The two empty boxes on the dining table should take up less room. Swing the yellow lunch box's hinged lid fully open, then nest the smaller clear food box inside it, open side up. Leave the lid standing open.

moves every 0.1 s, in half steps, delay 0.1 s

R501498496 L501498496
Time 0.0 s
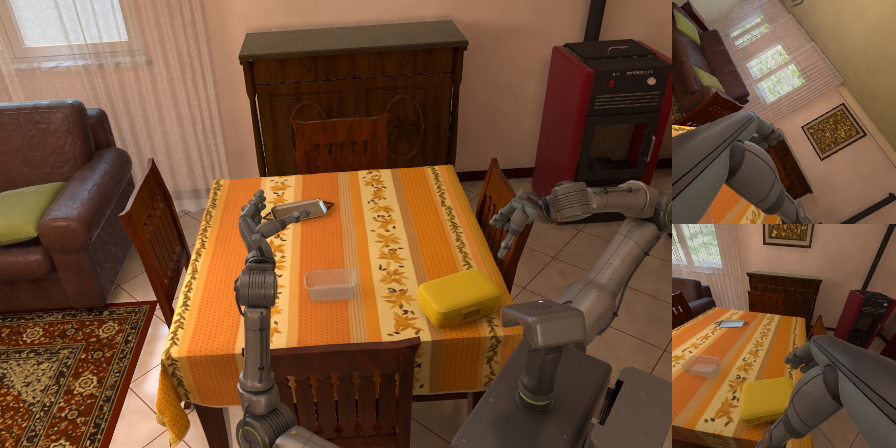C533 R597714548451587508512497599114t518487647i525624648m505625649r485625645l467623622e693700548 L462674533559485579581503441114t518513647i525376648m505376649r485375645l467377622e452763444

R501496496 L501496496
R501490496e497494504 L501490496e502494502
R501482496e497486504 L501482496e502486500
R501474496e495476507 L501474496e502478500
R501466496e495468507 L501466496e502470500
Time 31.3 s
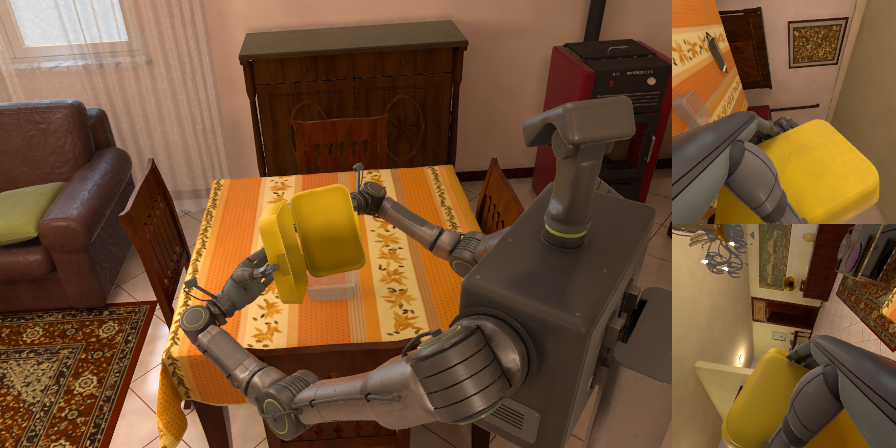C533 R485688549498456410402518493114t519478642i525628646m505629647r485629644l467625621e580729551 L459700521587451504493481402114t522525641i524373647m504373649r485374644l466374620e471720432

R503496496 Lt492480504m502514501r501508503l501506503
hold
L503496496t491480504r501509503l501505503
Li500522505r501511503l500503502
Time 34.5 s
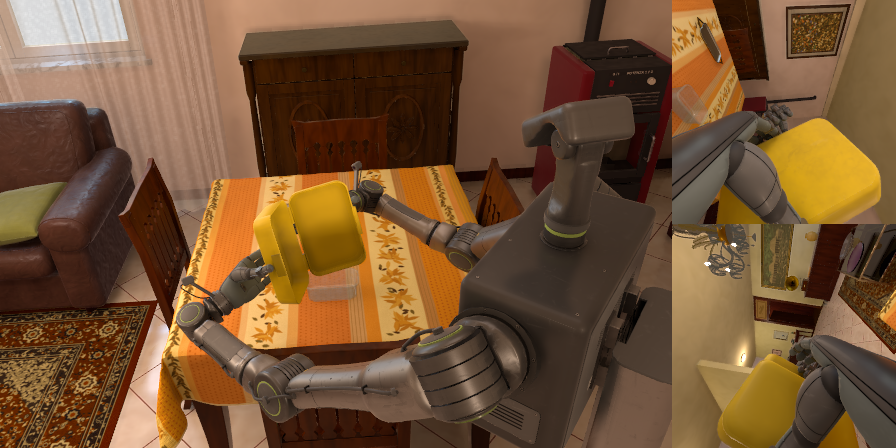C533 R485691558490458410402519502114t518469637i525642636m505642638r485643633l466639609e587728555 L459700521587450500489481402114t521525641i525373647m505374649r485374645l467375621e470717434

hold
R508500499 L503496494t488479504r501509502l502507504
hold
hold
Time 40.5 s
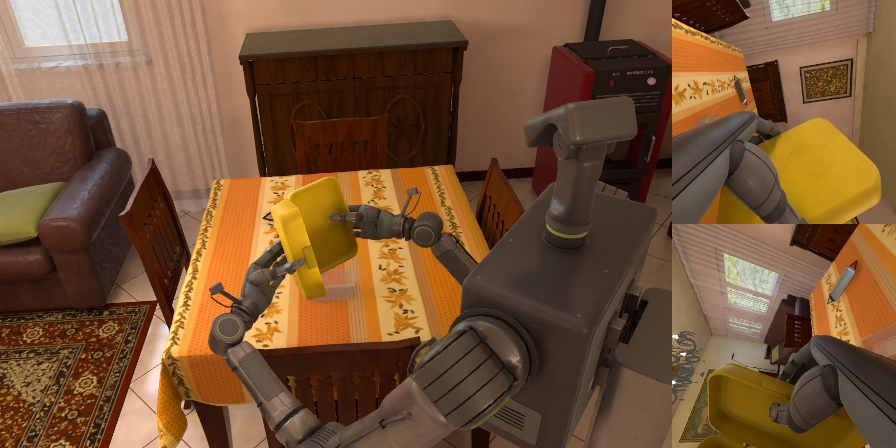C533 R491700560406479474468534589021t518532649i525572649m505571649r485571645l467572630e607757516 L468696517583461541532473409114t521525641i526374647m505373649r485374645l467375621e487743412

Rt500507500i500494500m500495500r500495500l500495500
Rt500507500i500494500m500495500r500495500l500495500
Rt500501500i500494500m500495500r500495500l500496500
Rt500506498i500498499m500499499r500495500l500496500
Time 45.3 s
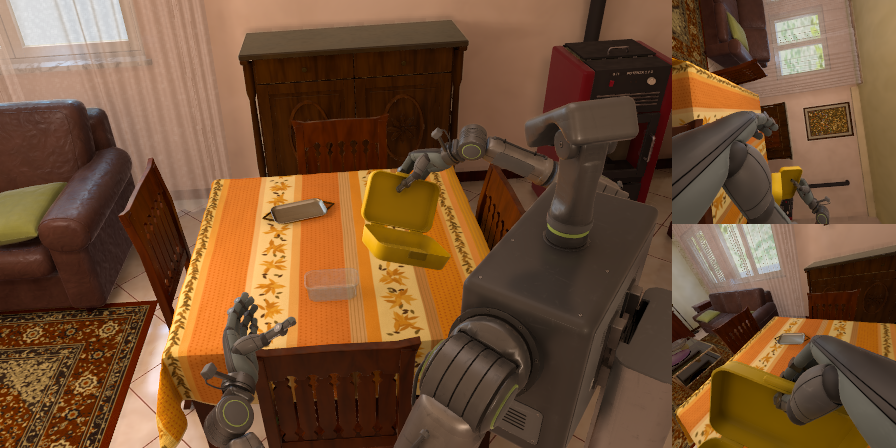C533 R542710607437574475471508595000t518546646i523563648m504562647r485561644l466562630e664697574 L458696470564461567561473426114t516532635i525356635m505356636r485355632l467361610e491748356

R584600520518494465500 L501498496
R579606515516494468500
R572612508515494472500
R566612505512496476500
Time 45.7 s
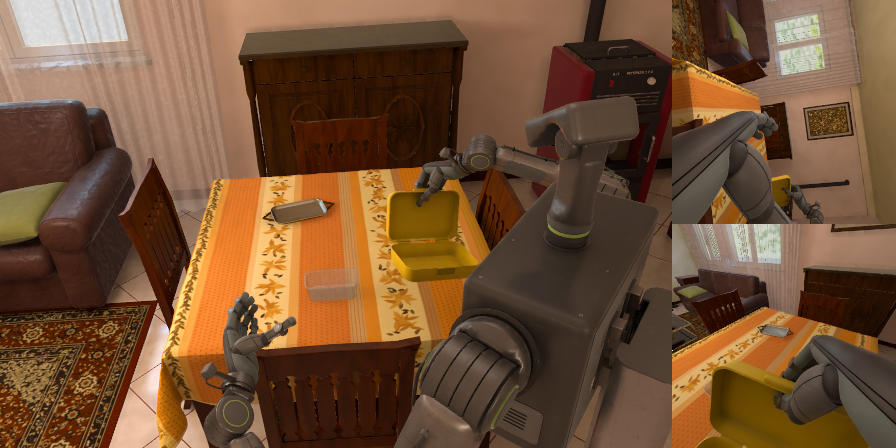C533 R556727611454587482469503595000t518546646i523563649m504562647r485560644l466562629e671701568 L458696471564461567561473426114t516532635i525356635m505356636r485355632l467361610e491748356

R559608502512496478500
R550594502509498481500
R538572500507498485500t503523491i500482492r501495498l502497499
R527548498504498489500
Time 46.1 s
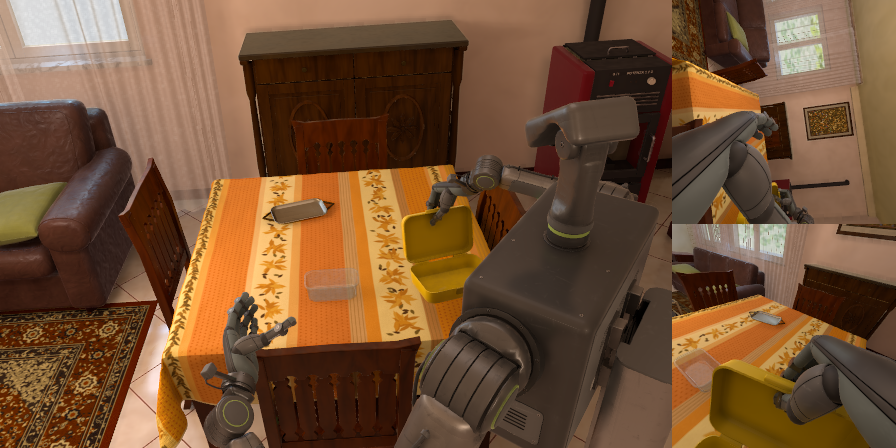C533 R566744612464593487467500594000t518546646i523563649m504562647r485560644l466562629e674709561 L459696470564461567561473426114t516532635i525356635m505356636r485355632l467361610e491748356

R514524498
hold
hold
hold
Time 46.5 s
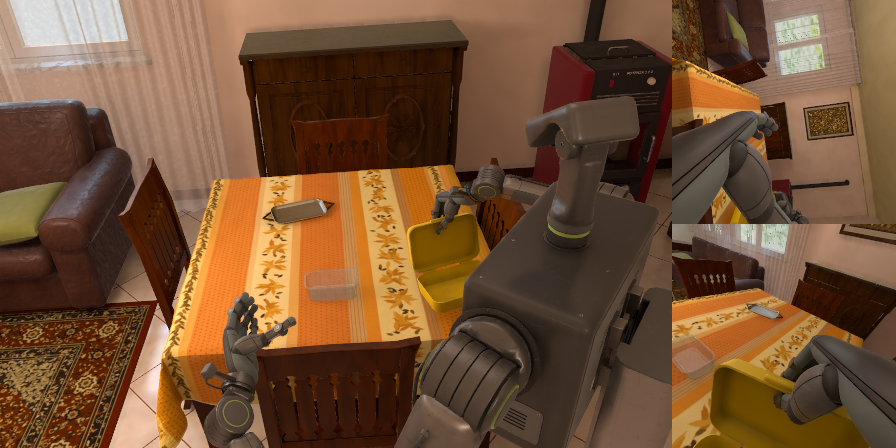C533 R569749613468594489466500594000t518546646i523564649m504562647r485560644l467561629e674711560 L458696470564461567561473426114t516532635i525356635m505356636r485355632l467361610e491748356

hold
hold
hold
L499500496
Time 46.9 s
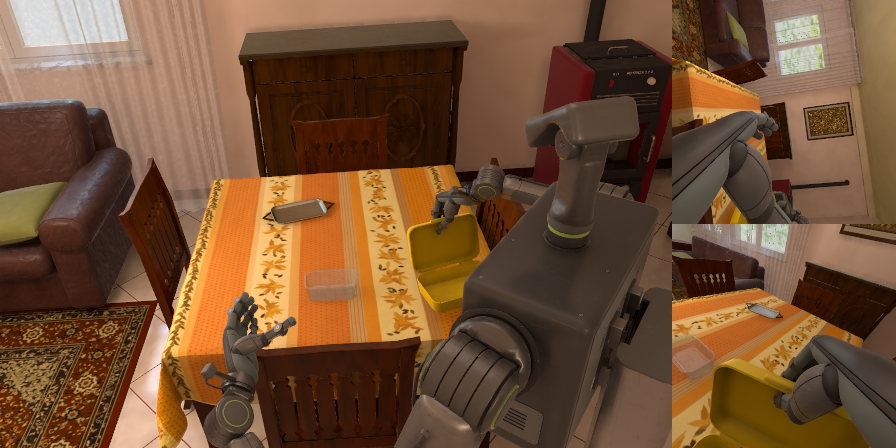C533 R569749613468594489466500594000t518546646i523564649m504562647r485560644l467561629e674711560 L458696470564461567561473426114t516532635i525356635m505356636r485355632l467361610e491748356

L497502495
hold
hold
Rt502522491i501481491
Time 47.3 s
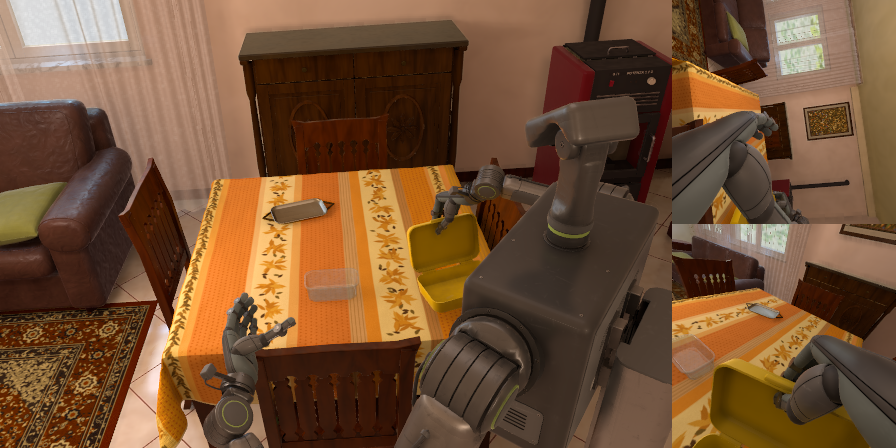C533 R569749613468594489466500594000t518546646i523564649m504562647r485560644l467561629e674711560 L458697470564461567561473426114t516532635i525356635m505356636r485355632l467361610e491748355

hold
Ri499483492
R501498496i496487494
R501506496500498500500
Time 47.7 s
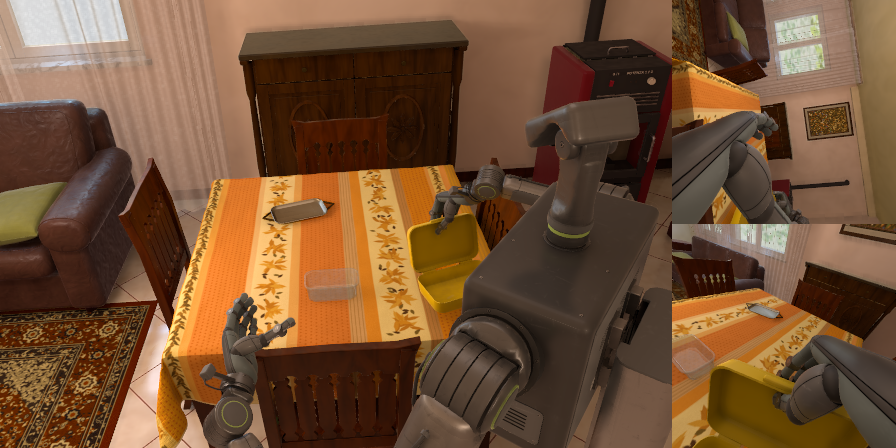C533 R569749613468594489466500594000t519546647i527563649m504562647r485560644l467561629e674711560 L458697470564461567561473426114t516532635i525356635m505356636r485355632l467361610e491748355

R501520494502496500500i497484493r501495497
R503536494504494503500
R503548492505492505500
R505548493503492505500t501521492i499482492l502498499
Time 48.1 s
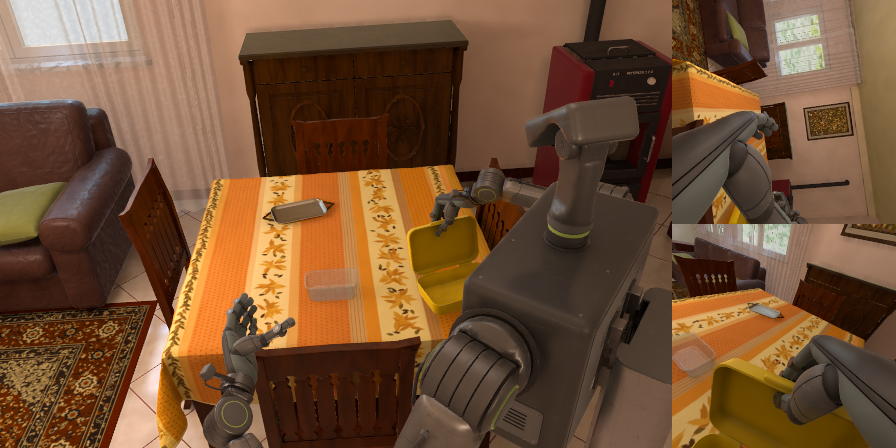C533 R569753613467594490464498593000t518546646i524564649m504562647r486560644l467561629e675715557 L458697470564461567561473426114t516532635i525356635m505356636r485355632l467361610e491748355

R505542495504494503500
R503532496
R501528496500498500500
R501526496
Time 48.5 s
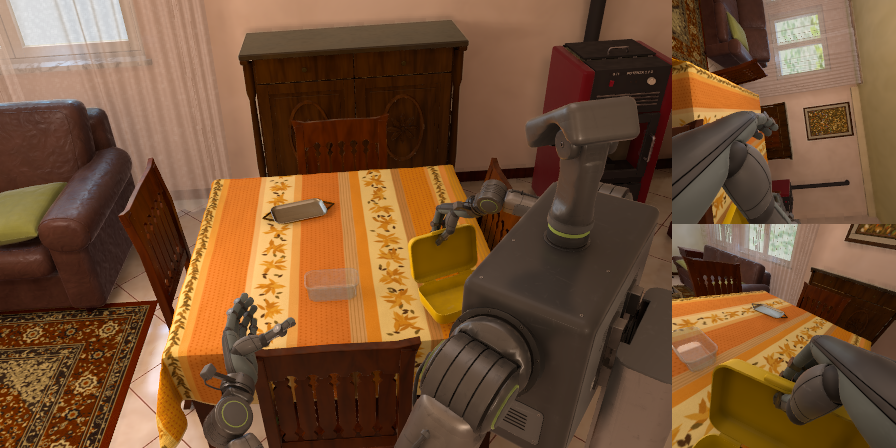C533 R569761612466593491461495592000t518546646i524563649m504562647r486560644l467561629e675719553 L458697470564461567561473426114t516532635i525356635m505356636r485355632l467361610e491748355

R501522496
R501514496
hold
hold
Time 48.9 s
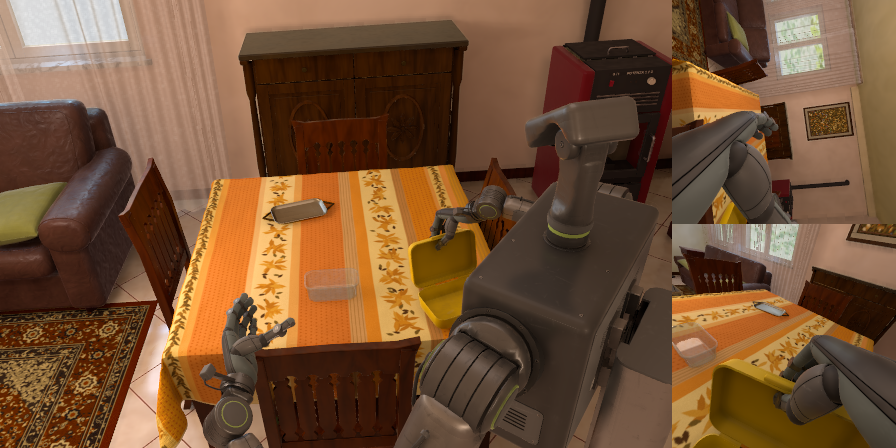C533 R569765612466593490461495592000t518546646i524563649m504562647r486560644l467561629e674722551 L458697470564461567561473426114t516532635i525356635m505356636r485355632l467361610e491748356

hold
hold
R500498498
R502502498
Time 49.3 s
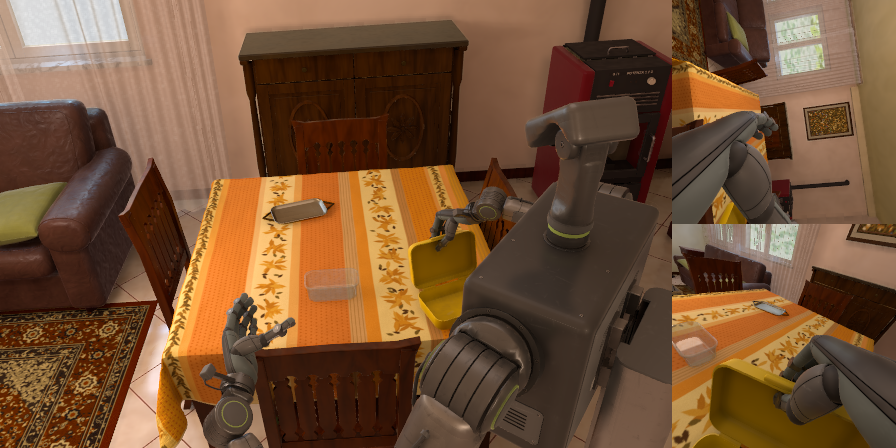C533 R569765612466593490461495592000t518546646i524563649m504562647r486560644l467561629e674722551 L458697470564461567561473426114t516532635i525356635m505356636r485355632l467361610e491748356

R502504498
R501506496
R501496496
hold
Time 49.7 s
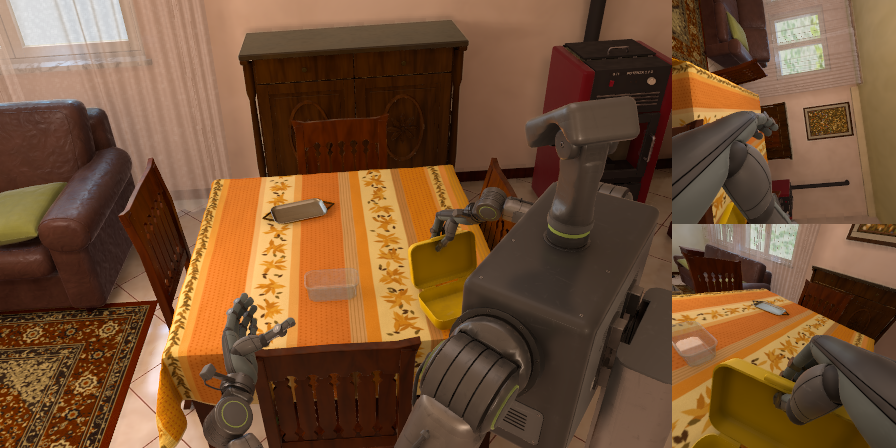C533 R569765612466593490461495592000t518546646i524563649m504562647r486560643l467560629e673722551 L458697470564461567561473426114t516532635i525356635m505356636r485355632l467361610e491748356

hold
Rr500496498l502498499
hold
hold
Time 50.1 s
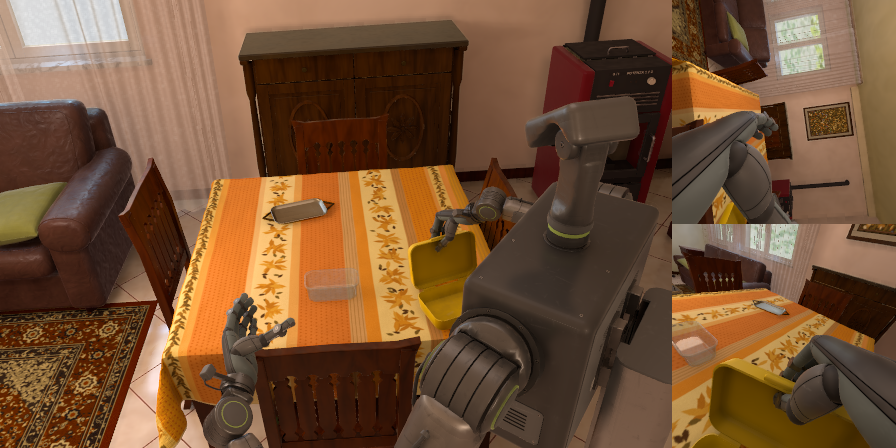C533 R569765612466593490461495592000t518546646i524563649m504561647r485559643l467560629e673722551 L458697470564461567561473426114t516532635i525356635m505356636r485355632l467361610e491748356

R500496498502500500500t500518494i499485494m501495497r501497499l501498499
R501496496t500507498i500494498m500498499r500499499l500499500
Rt500499500i500501500m499500500r500501500l500501500
Rm500501500
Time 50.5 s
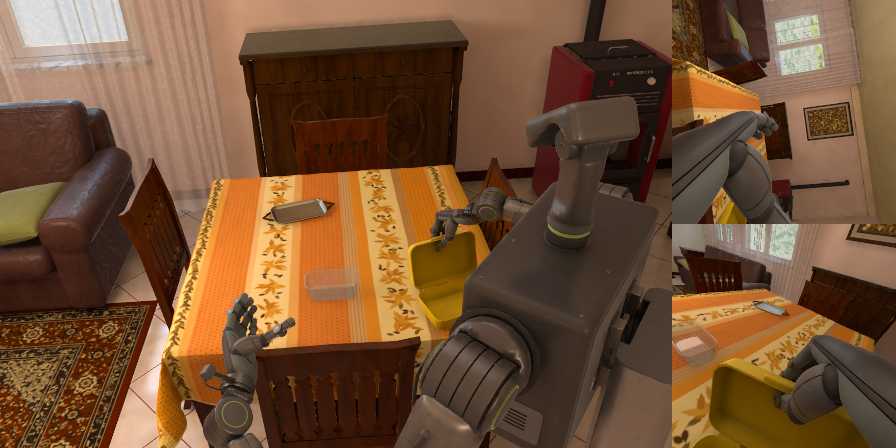C533 R569765612465593491461495592000t518545647i525564649m504562648r485560644l467560629e674722551 L458697470564461567561473426114t516532635i525356635m505356636r485355632l467361610e491748356

Rr500501500l500501500
Rt500499500i500501500m500501500r500501500l500501500
Rt500498500i500502500m500503500r500503500l500503500
Rt500493500i500509500m500508500r500508500l500507500
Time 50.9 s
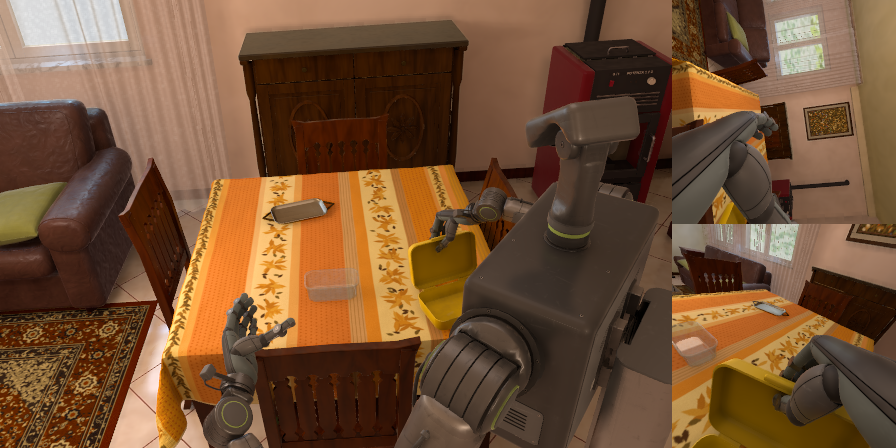C533 R569765612465593491461495592003t518543647i524566649m504564648r485562644l467562629e674722551 L458697470564461567561473426114t516532635i525356635m505356636r485355632l467361610e491748356

Rt500487501i500511500m500513501r501509500l500514501
Rt500487501i500512500m500514501r500512500l500517501
Rt500488501i500511500m500513501r500516501l500513501
Rt500489500i500511500m501512500r500515501l500515500
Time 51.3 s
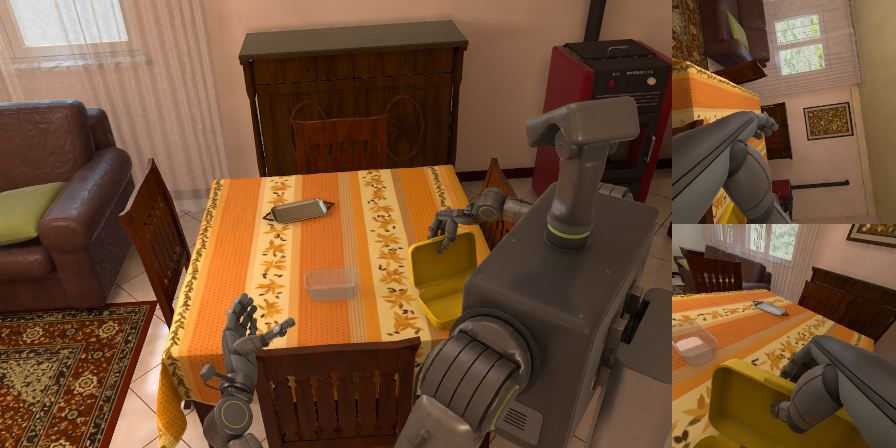C533 R569765612466593491461495592031t518530648i524579649m504579649r485574644l467579630e674722551 L458697470564461567561473426114t516532635i525356635m505356636r485355632l467361610e491748356

Rt500489500i500511500m501511500r500513501l501514500
Rt500489500i500511500m500511500r500513500l501513499
Rt500489500i500511500m500511500r500513500l501508500
Rt500489500i500511500m500511500r500512500l500510500
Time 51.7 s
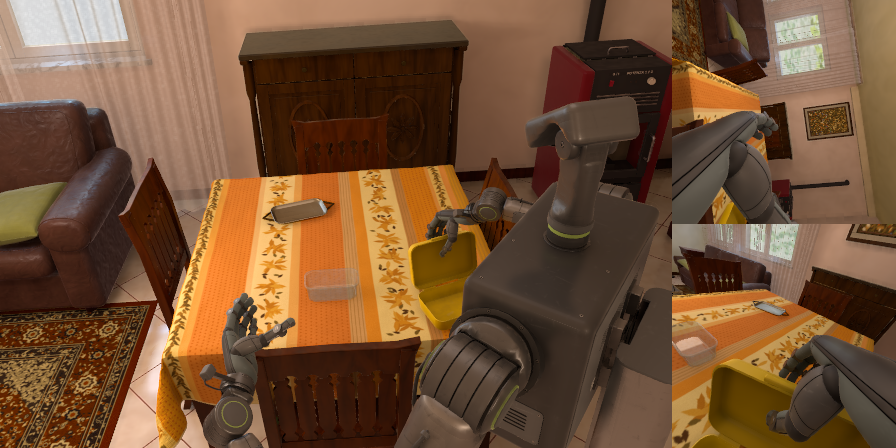C533 R569765612466593491461495592059t518516648i525593649m505594649r485593645l467596630e674722551 L458697470564461567561473426114t516532635i525356635m505356636r485355632l467361610e491748356

Rt500489500i500511500m500511500r500511500l500509500
Rt500489500i500510500m500510500r500511500l500508499
Rt500489500i500510500m500510500r500511500l500508497
Rt500489500i500510500m500510500r500510500l500510496
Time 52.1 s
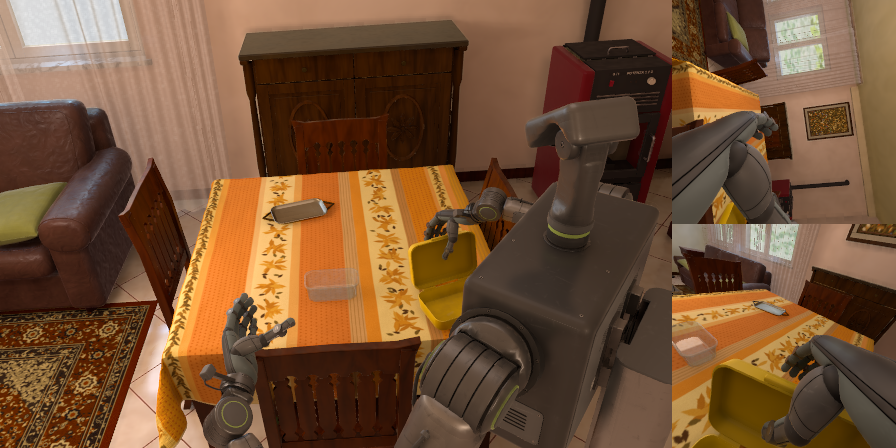C533 R569765612466593491461495592087t518502648i525608649m505608649r485609645l467608629e674722551 L458697470564461567561473426114t516532635i525356635m505356636r485355632l467361610e491748356

Rt500489500i500511500m500511500r500510500l500509496
Rt500490498i500506500m500511500r500510500l500508496
Rt500493498i500506499m500509500r500509499l500508496
Rt500497499i500505499
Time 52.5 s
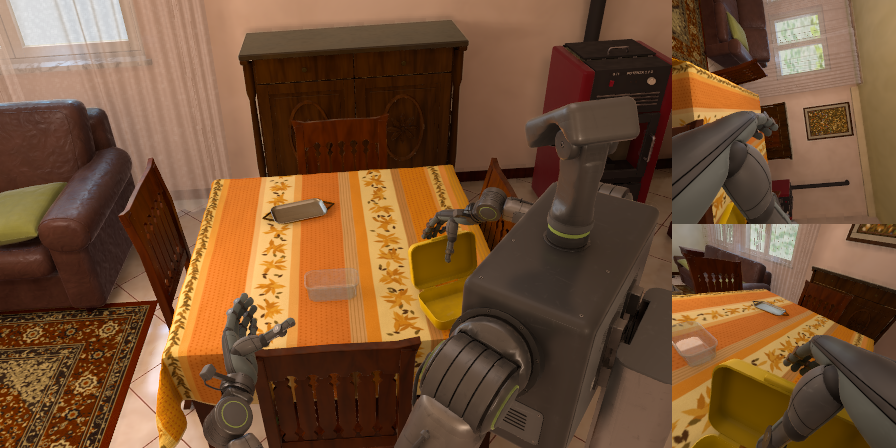C533 R569765612466593491461495592114t518488647i525619649m505622649r485622645l468616626e674722551 L458697470564461567561473426114t516532635i525356635m505356636r485355632l467361610e491748356

Rl499507496
hold
Rl499502499
hold
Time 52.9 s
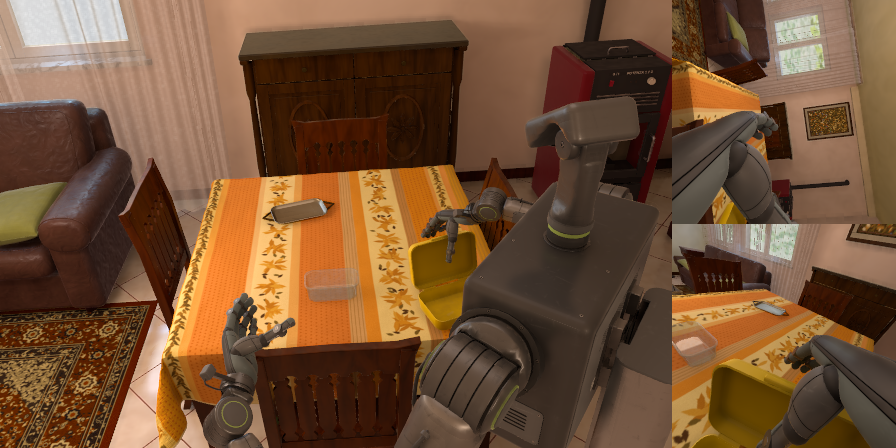C533 R569765612466593491461495592114t518486646i525625648m505625649r485626644l468621623e674722551 L458697470564461567561473426114t516532635i525356635m505356636r485355632l467361610e491748356

hold
hold
hold
hold
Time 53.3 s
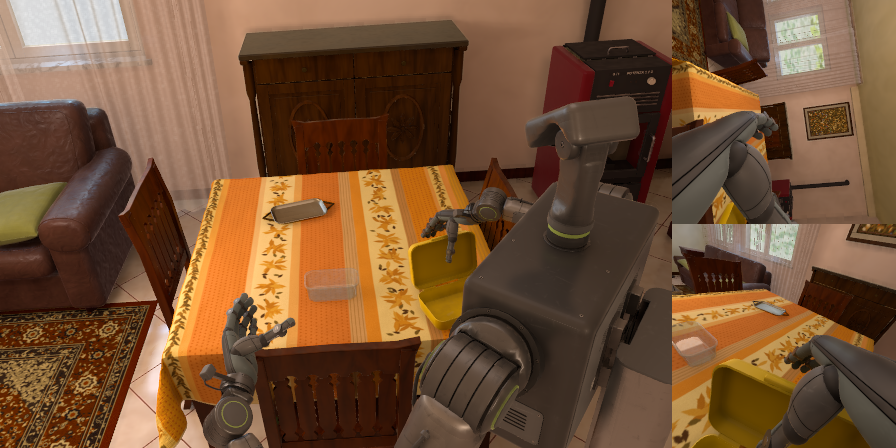C533 R569765612466593491461495592114t518486646i525625648m505625649r485626644l466624622e674722551 L458697470564461567561473426114t516532635i525356635m505356636r485355632l467361610e491748356

hold
hold
hold
R503496496
